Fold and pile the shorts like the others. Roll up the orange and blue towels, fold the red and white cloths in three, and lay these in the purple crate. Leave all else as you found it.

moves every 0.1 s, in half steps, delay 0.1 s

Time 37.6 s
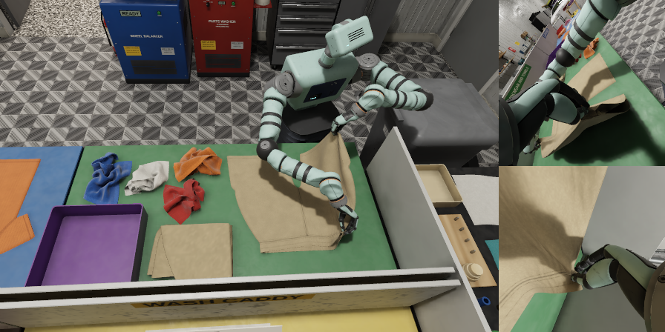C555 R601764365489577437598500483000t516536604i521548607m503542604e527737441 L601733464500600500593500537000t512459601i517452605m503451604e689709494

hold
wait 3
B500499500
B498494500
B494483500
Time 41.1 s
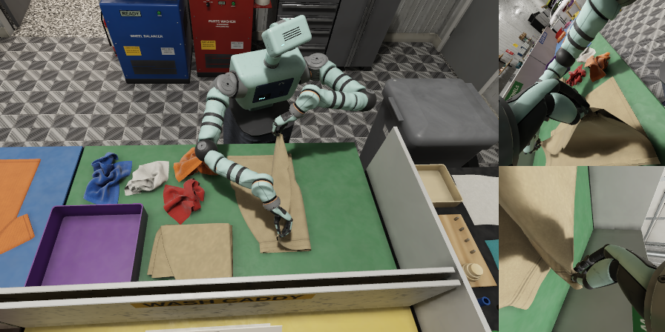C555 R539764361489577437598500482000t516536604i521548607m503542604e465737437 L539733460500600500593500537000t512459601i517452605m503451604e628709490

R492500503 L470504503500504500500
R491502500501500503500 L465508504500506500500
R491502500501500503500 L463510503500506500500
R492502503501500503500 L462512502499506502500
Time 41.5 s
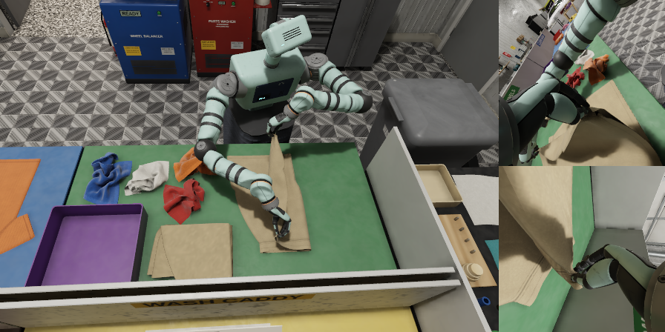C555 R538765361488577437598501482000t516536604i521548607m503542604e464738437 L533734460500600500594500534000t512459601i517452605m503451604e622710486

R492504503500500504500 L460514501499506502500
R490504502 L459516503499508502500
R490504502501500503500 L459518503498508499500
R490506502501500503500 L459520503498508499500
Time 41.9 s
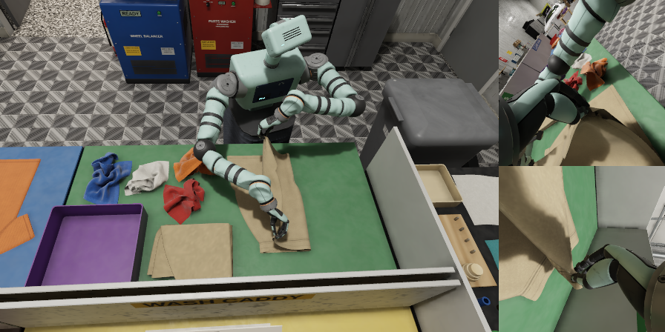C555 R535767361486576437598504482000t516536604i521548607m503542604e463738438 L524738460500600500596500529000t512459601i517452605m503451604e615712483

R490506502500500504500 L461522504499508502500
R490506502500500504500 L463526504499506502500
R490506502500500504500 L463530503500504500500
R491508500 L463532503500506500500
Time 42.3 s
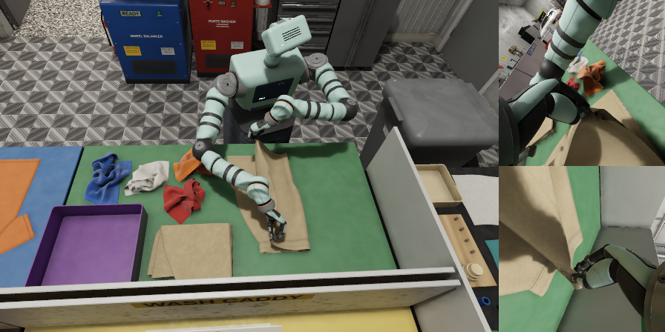C555 R533769360484576438598506482000t516536604i521548607m503542604e462738438 L515744459500600500597500523000t512459601i517452605m503451604e607716480

R493508501498500504500 L463536503499506502500
R493508501500500504500 L465540504499504502500
R493506501500500504500 L468540503499504502500
R494508504500500504500 L470542503499504502500
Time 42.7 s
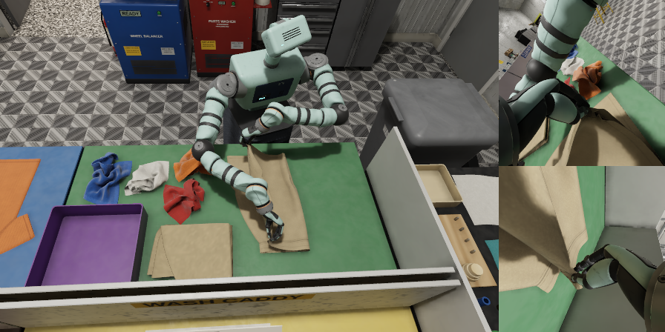C555 R531772360482576438598509482000t516536604i521547607m503542604e462739438 L506753459500600500598500520000t512459601i517452605m503451604e599722478

R494508504 L471542504498504499500
R495508502501500503500 L474540503498504499500
R495508502500500504500 L479538503499504502500
R496510503 L483538503499506502500
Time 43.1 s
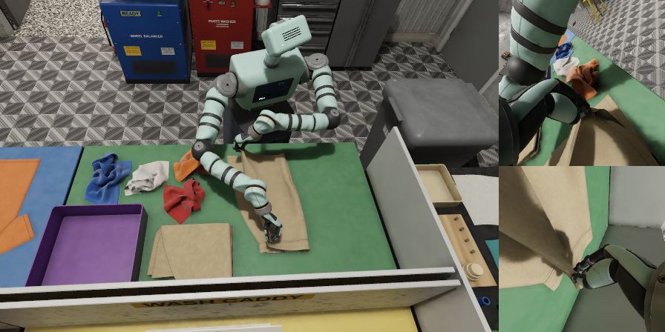C555 R529774360480576438598512483000t516536604i521547607m503542604e461739438 L500763459500600500599500516000t512459601i517452605m503451604e593728478

R497510501500500504500 L485538504
R496508500 L485536504500504500500
R496504503 L488532503500504500500
R498504504499500502500 L489530504500504500500
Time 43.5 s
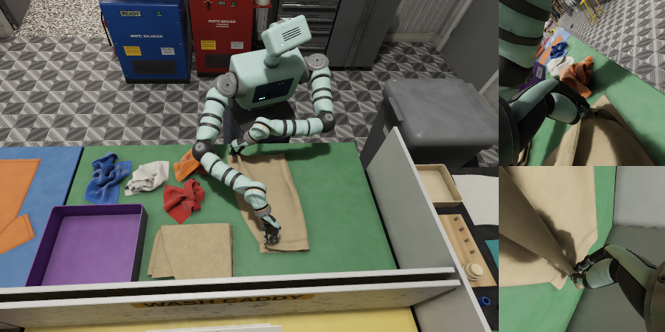C555 R528777359478575438597514483000t516536604i521547607m503542604e462740439 L496772459500600500599500513000t512459601i517452605m503451604e589734479

R499504502 L492526503
R499504502499500502500 L495520502499502502500
L496510503
L500502504
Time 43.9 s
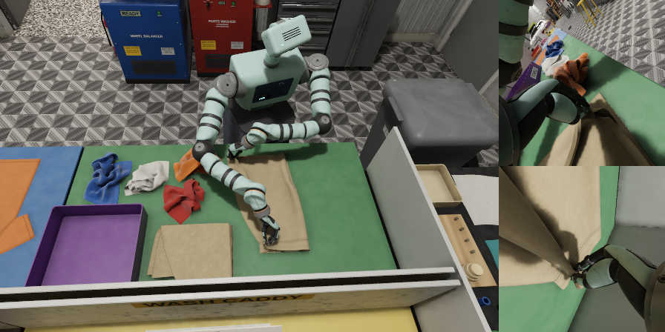C555 R528779359477575438597516483000t516536604i521547607m503542604e462741439 L494778459500600500599500511000t512459601i517452605m503451604e587738480

hold
hold
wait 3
L502496501
hold
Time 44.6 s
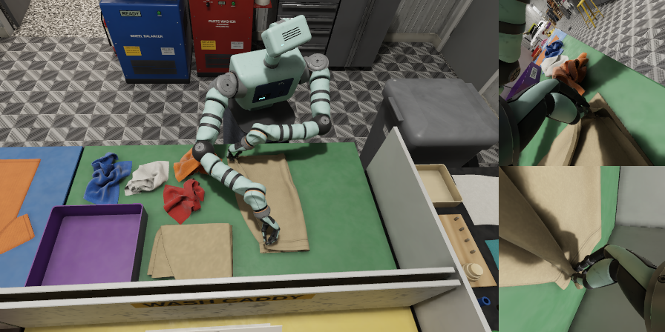C555 R528779359477575438597516483000t516536604i521547607m503542604e462741439 L494779460499600500599501510000t512459601i517452605m503451604e587739480

hold
hold
R497500501 L497500505500504500500
R496502500 L492504507500506500500
R491504500 L488506507500506500500
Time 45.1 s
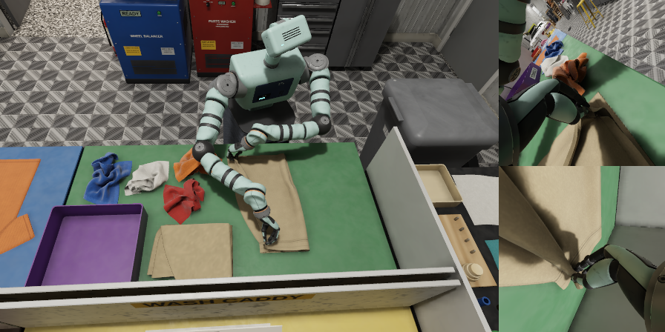C555 R527779359477575438597516483000t516536604i521547607m503542604e462741439 L494779460499600500600501509000t512459601i517452605m503451604e587739480

R489504499 L486506507500506500500
R492504498 L488506507500506500500
R494504499 L491504505498506499500
L496500505
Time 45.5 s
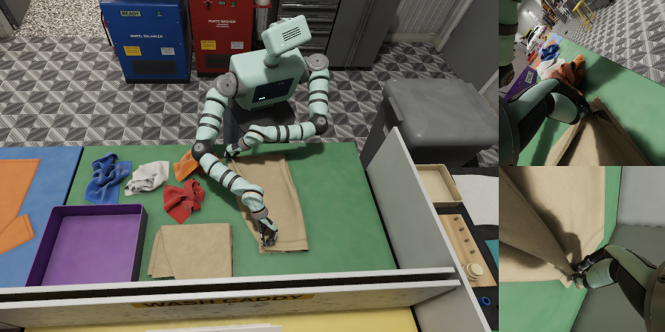C555 R526781358477575438597515483000t516536604i521547607m503542604e461742439 L491781460500600500600500505000t511459601i517453604m503451604e584740481

hold
R499496502
hold
hold
R498496504 L498496504e497490496
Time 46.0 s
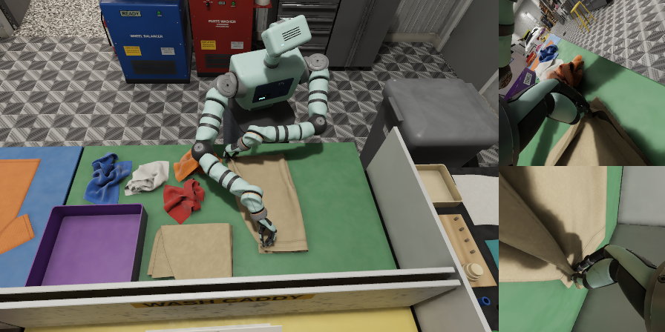C555 R525781358477575438597516483000t516536604i521547607m503542604e461742439 L490782461500600500600500503000t511459601i517453604m503451604e583740481

R496494503t498509496i497490496m500502499 L496496503t505483491i499515493m501506497e495482496
Rt497493500i498504499m500513501 L495496502t502504501i500499499m501495500e495484496
R496494503t497480501i498516500m500518501 Lt502524504i502485501m501485501e495486496
R495496502t498477501i499518499m500520501 L496496503t503529504i503482501m500484501
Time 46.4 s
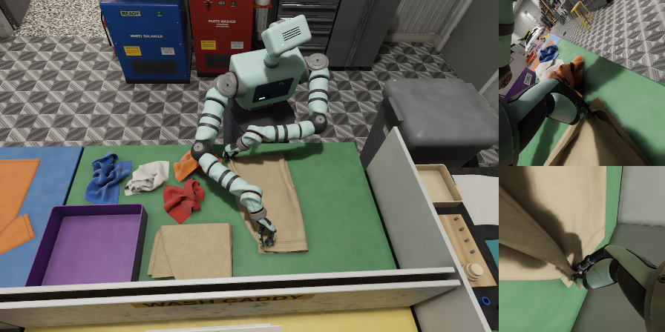C555 R524781358477575438597516483000t515535603i519548606m503546604e460742439 L489781461500600500600500503000t510459601i515452604m503449605e582737480

Rt499482500i499514499 L497496501t502525502i502484500m500488500e495486497
R496496503t499492500m500506500 L496496503t500511500i500493500m500495500e495484496
R496494503 L496496503t500504500i500499500m500499500e495486497
R496494503 L496496503e495488497
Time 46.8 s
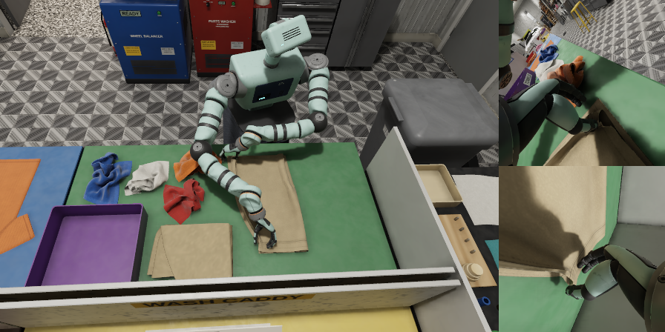C555 R523781358477575438597516483039t513513604i518565605m503565605e459742440 L488781460500600500600500503040t513487604i518434605m503434605e581734479

R496494503 L496496503t500499500e495486497
R496496503 L496496503t500499500e495488497
R496492503 L497494501e496488498
R498480504 L499482502e498486499
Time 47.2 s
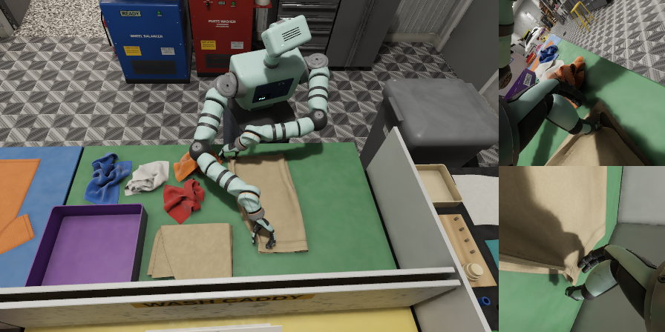C555 R522781358477575438597516483041t513513605i518566605m503565605e459742440 L487781460500600500600500503040t513487604i518435605m503434605e580730478

R500464504 L501466503e501480498
R502452505 L503454504
R500450504t500499500i500501500m500501500 L503450504t500501500i500499500m500499500
R499448502503502499500 L503446504500494500500
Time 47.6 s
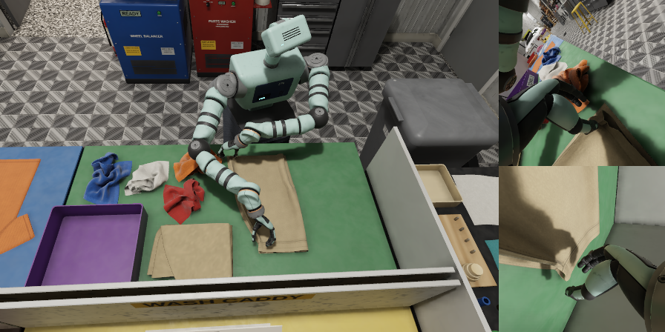C555 R522776358477575438597516483041t513513605i518566605m503565605e458739439 L487777460500600500600500503040t513487605i518435605m503434605e581725478

R498448504504502495500t500498500i500502500m500503500 L505446504500488500500t500503500i500497500m500498500
R489450508507506490500t500497500i500503500m500503500 L512448508500482500500t500504500i500496500m500497500
R478450514508508488500i500502500 L522448510500476500500t500502500i500498500m500498500
R468454520509508486500t500496500i500504500m500504500 L533450515500474500500t500504500i500496500m500496500
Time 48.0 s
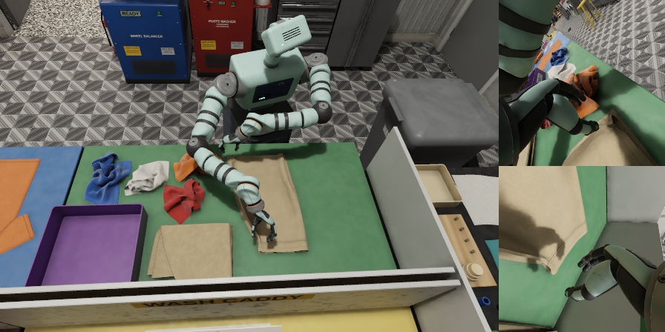C555 R521764359478578441597512481045t512511605i518568605m503568605e456734438 L488764461500600500599500512045t513489605i518432605m503432605e583717477

R462458524510508487500t500498500i500502500m500502500 L542454520502476501500t500502500i500498500m500498500
R457464526510508489500t500495500i500504500m500505500 L546460519502478501500t500505500i500495500m500495500
R454468527508506488500t500497500i500502500m500503500 L546466519500478500500t500502500i500498500m500498500
R457476526507506490500t500496500i500504500m500504500 L542472518501482498500t500504500i500496500m500496500
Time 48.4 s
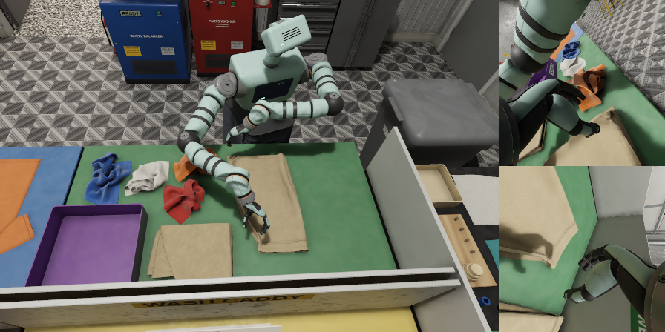C555 R513756363483583448597505475051t512507605i518571605m503571605e447730441 L496754464499600500595501530052t513493605i518428605m503428605e592705478

R465482523506506492500 L534478516501486498500t500503500
R481488513 L522486510500492500500
R493494506
R501496503
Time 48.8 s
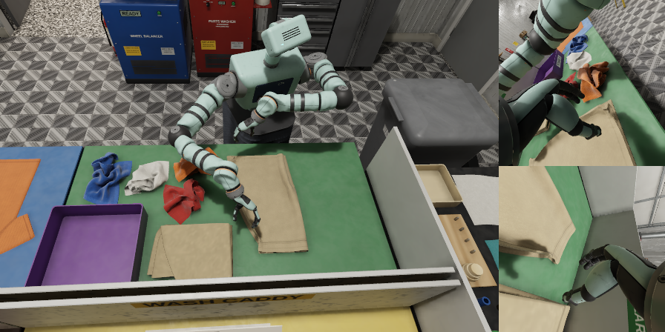C555 R505753367486586451596500472059t512504605i518575605m503575605e439727445 L503750467499600499592501540059t513496605i518425605m503425605e599699480

hold
hold
hold
L500498504
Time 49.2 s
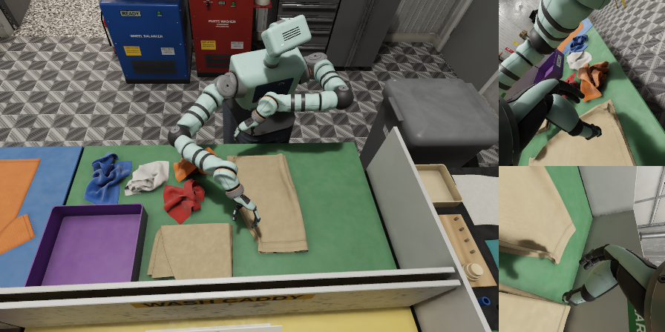C555 R505753367486586452596500472059t512504605i518575605m503575605e439727445 L504750467499600500592501540059t513496605i518425605m503425605e599699480

L500498504
hold
hold
B500500495
B501500483
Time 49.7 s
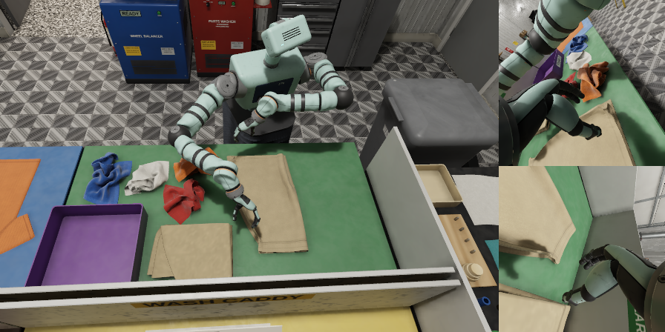C555 R505753367486586452596500472059t512504605i518575605m503575605e439727445 L503750467499600500592501540059t513496605i518425605m503425605e598699480

B501501466
B502501451
B502501441
B503501437
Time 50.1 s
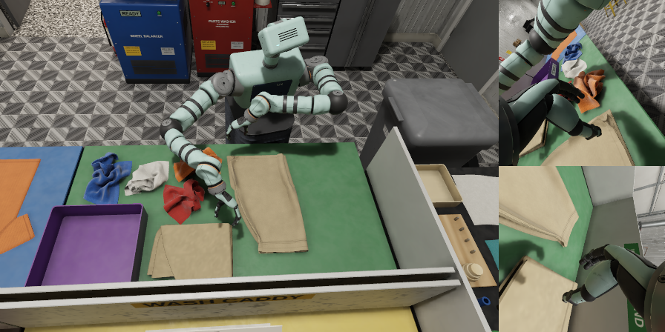C555 R484753370480586454592500461059t512504605i518575605m503575605e429727453 L494750470499600500596501529059t513496605i518425605m503425605e591699473

B503501439
B502500447
B501500460
B501500477
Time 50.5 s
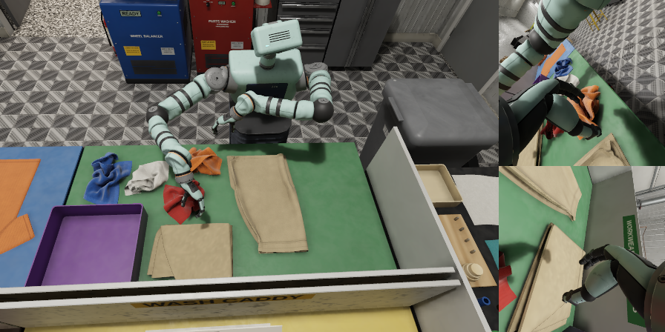C555 R453753379473586458584500446059t512504605i518575605m503575605e413727471 L480750475499600500599501512059t513496605i518425605m503425605e576699461

hold
hold
hold
hold
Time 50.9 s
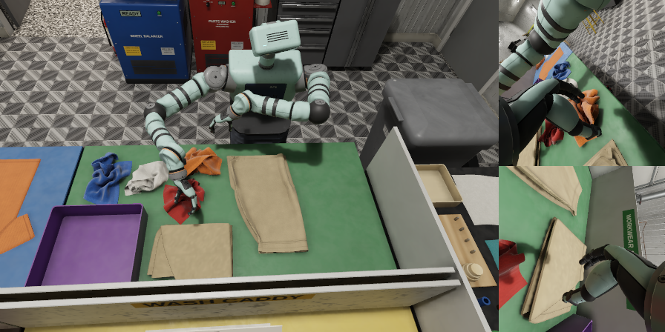C555 R449753381471586458582500443059t512504605i518575605m503575605e410727475 L478750476499600500600501510059t513496605i518425605m503425605e572699458

hold
R510498507503496499500 L521498499
R521500512505494498500 L542498491
R526502515507492499500 L555496486
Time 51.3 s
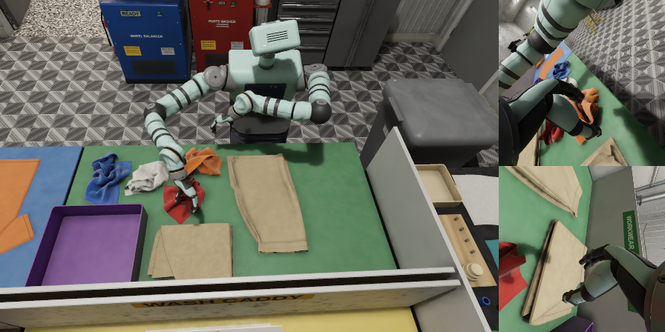C555 R450753381473587459584500445059t512504605i518575605m503575605e410727475 L481750475499600500600501510059t513496605i518425605m503425605e574699458

R528504515507490499500t500499500i500499500 L560496484i500501500
R530504516508490497500t501500500 L562498481500502500500
R531506519508490497500t500499500 L566498478t500499500
R534506521510488498500t500501500m501499500 L569500475m500501500
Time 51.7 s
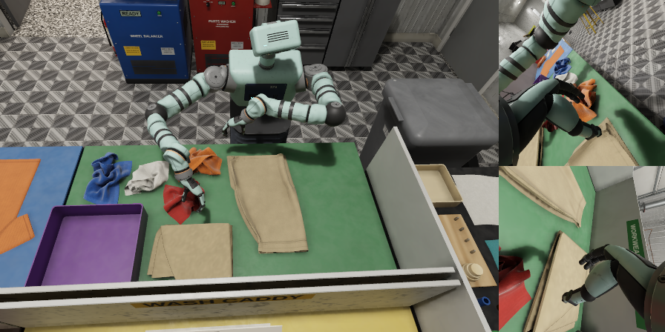C555 R456755384477590462587502451059t513503605i518575605m503575605e411728474 L494750471499600500600501509059t513497605i518425605m503425605e588700458

R537504520510486498500 L573500472t501500500m500500499
R539506521511486496500t500503500i500497500 L576500470501502498500t500499500m500501500
R541506521511486496500t500501500i500499500m500499500 L576500465i500501500
R542506524512486497500t500502500i500498500m500499500 L575502462
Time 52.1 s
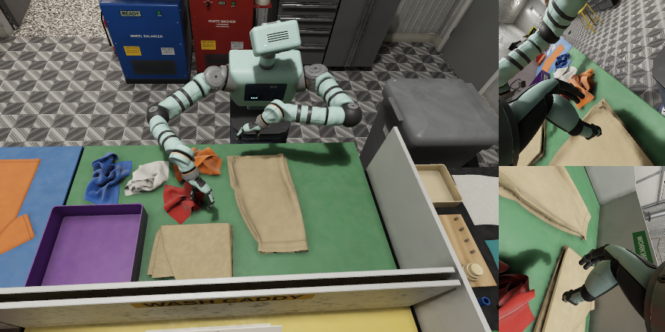C555 R464757389482593467592504460056t513505605i518573605m504574605e413728472 L510751464499600500600501508058t513496605i518425605m503425605e605703460

R542508524512486497500t500499500i500501500 L576502461
R542508524511486496500t500500499 L575502458499502497500
R542508524511484496500t500499500i500501500 L571502456i500501500
R544508523512484497500t500501500 L569504453m500501500
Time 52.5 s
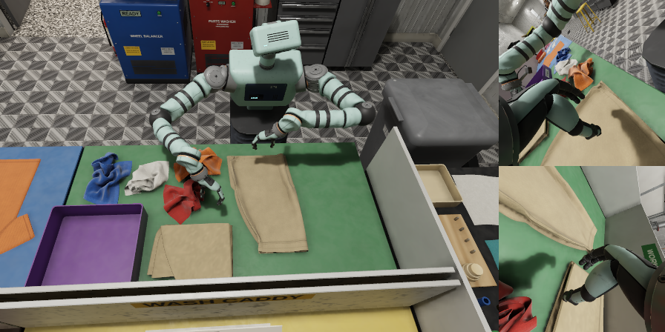C555 R473759394488596474596504471056t513505604i518573605m504574605e416730470 L527752455500600500600500507057t513496605i518426605m503426605e620707466

R543508522512486497500i500499500m500499500 L567504452m501500500
R543508522512486497500 L564508448t500495500i500503500m500502500
R542508524512486497500 L562512448t500500499i500501500m500500499
R540508523511486496500 L559516446t500496500i500503500m500502500
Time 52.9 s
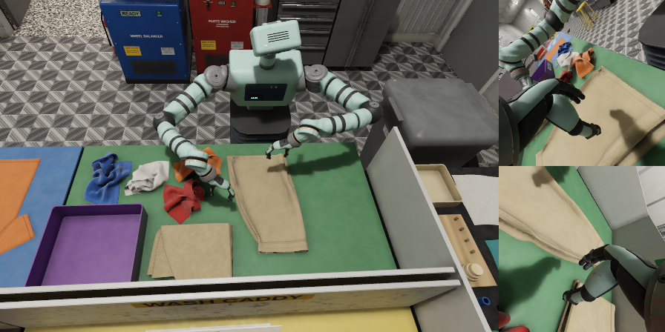C555 R483762399492598482598505483055t513505605i518573605m504573605e420731466 L541754443500600500600500507053t513493605i518428605m504427605e630710472

R539508521511486496500i500499500 L554520446t500501500i500499500m500501500
R539508521511486496500t500501500 L551522444i500499500
R537508520511486496500t499500500 L548522445t500501500i500499500
R534506521511488496500t500501500m500499500 L544522448
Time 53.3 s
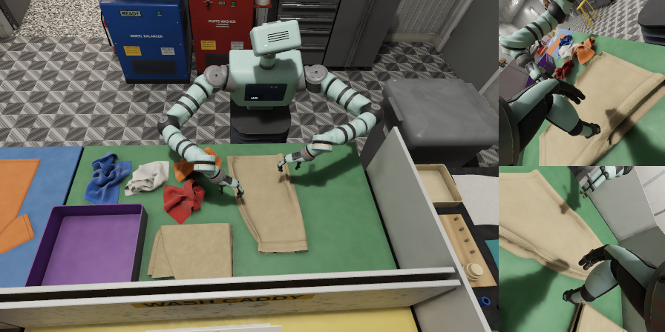C555 R492765403496599489600503494054t513506605i518572605m504573605e424733463 L553759431500600501600500507053t513493604i518428605m504428605e634715475

R533506520510488498500t500500499m499500500 L539522450
R529506518508490497500t500501500m500499500 L534522452
R526504515508490497500 L530520455
R523504513507492499500 L528518460498500499500
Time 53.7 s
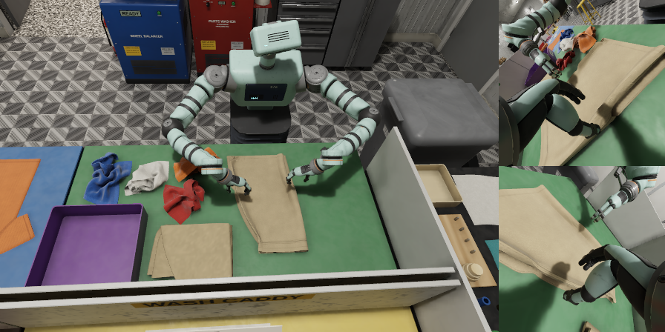C555 R499767407499600496600501502053t513506604i518572605m503572605e429734461 L562765419500600501600500507053t513494604i518428605m504428605e633720474

R519502511505494498500 L522514468
R511500510503496499500 L513508482
hold
hold
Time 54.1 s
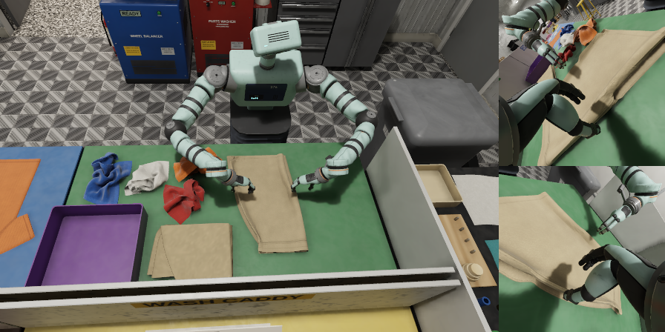C555 R502768409500600500600500507053t513507605i518572605m504572605e432735459 L566768413500600500600500507053t513494604i518428605m504428605e631723472

hold
L499496502
hold
L497496501
R500498500 L496496500
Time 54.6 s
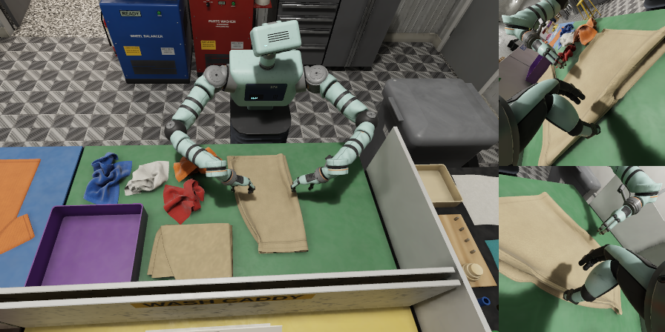C555 R502768409500600500600500507053t513507605i518572605m504572605e432735459 L566768413500600500600500507053t513494604i518428605m504428605e631723472

hold
hold
hold
R500504504499500497500 L496504503499500502500
R502514505500500496500 L489512504500500504500
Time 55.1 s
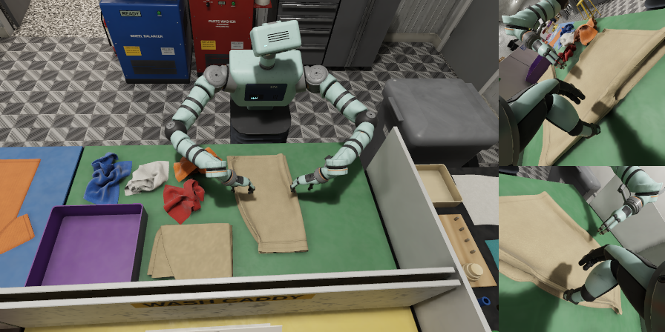C555 R502768409500600500600500507053t513507605i518572605m504572605e432735459 L565767413500600500600500507053t513494604i518428605m504428605e630723472

R502520505501500494500 L485518504499500506500
R499524506501500494500 L483522503499500506500
R499528506501500494500 L485526504499500506500e493518497
R500528504501500494500 L487528505499500506500
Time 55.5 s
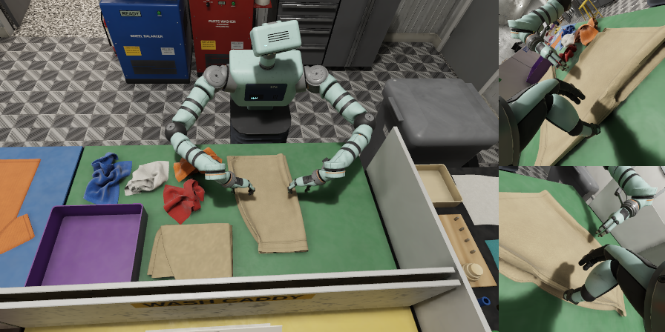C555 R502773409504600500600496507053t513507605i518572605m504572605e431739461 L562772413496600500600504507053t513494604i518428605m504428605e630726472

R501530503501500494500 L491530505499500506500
R501530503499500493500 L496530503499500506500
R500528504 L499528502
R499524502 L498526504
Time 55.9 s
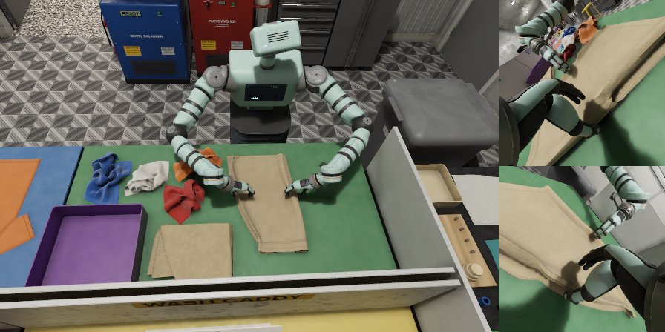C555 R503780410509600500599491507053t513507605i518572605m504572605e431745462 L560779413491600500599509507053t513494604i518428605m504428605e629731472

R499522502 L501522503
R501516503 L501518503
R501508503 L499508502
Lt500499500
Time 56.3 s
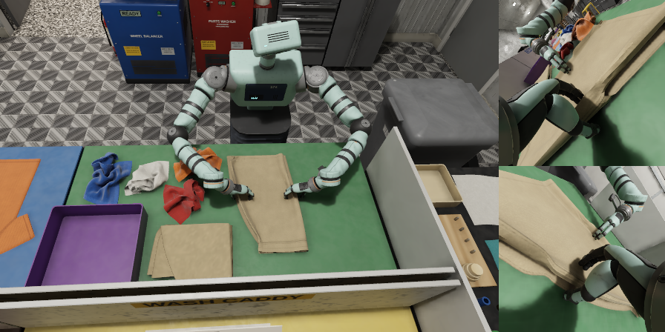C555 R503784410509600500599491507053t513506604i518572605m504572605e432747463 L560784413491600499599509507053t513494604i518428605m504428605e629734472

hold
Rt501501500 L500504500
Rt501501500
Rt501503500i500498500m500498500 L499504502t501497500i500502500m500502500
Rt501505500i500496500 L499504502501500503500t501495500i500503500
R502504501502500496500t501512500i500492500m500496500 L497504501500500504500t501487500i500508500m500504500
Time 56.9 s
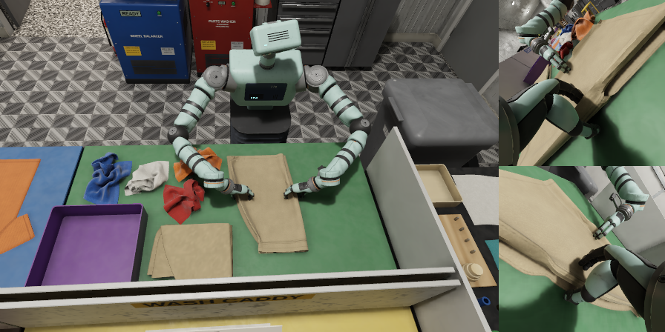C555 R503785410509600500599491507053t512506604i518572605m504572605e432747463 L560784414492600499599508507053t512494604i518428605m504428605e628734472

R504504502t502523498i499486499m500492499 Lt502476497i499514499m500508499
R504504502500500496500t502527495i499484498m500490498 L495504502500500504500t502470494i499517497m500510498
R504504502500500496500t502527492i500484496m500488497 Lt502476494i500515497m500510498
R504502502t501516495i500488497m500491498 L497500501t499512502i501495501m500501501
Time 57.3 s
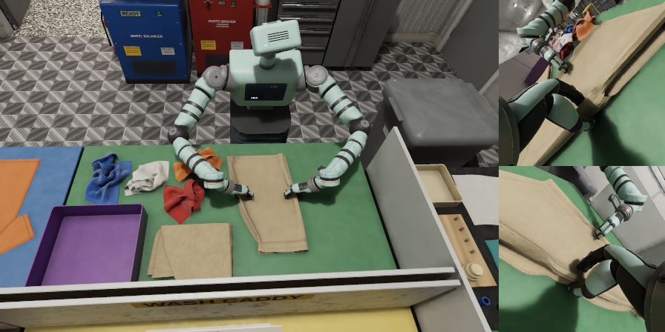C555 R503785410510600500599490507025t514524603i517559605m504565605e432748463 L559785413490599499599510507024t514474602i517440605m504435604e628735472

R503500504501500498500t500503500i500494499m500496500 L498500504499500502500t498522505i501490502
R503498504500500496500t499490504i500504502m500501502 L496500503498500504500t498522504i501491502m500498502
Rt499483504i500509502m500505502 Lt499512502i500494501
R504500502501500498500t499485504i500508502m500502502 L499504502501500503500t499505501i500501500m500502500
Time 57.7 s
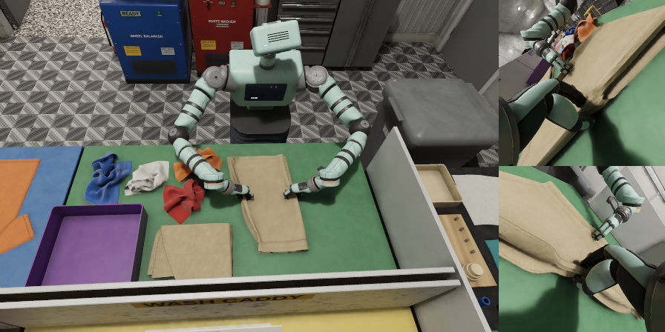C555 R504785410513599500599487507010t514533601i517553603m504558604e432749464 L558784413488599499599513507031t513481604i518436606m504437605e628736472

R504500502501500498500t499490502i501507501m500501501 L499504502t500498500i500503499m500501499
R504502502501500498500t499495502i501501501m500499501 L499506502500500504500t501491499i500507499m500502499
R502504501499500497500i500499500m500498500 L497506501t502481495i499512497m500505498
R502504501500500496500t500500501m500497500 L496506500500500504500t503471490i499518495m500509498
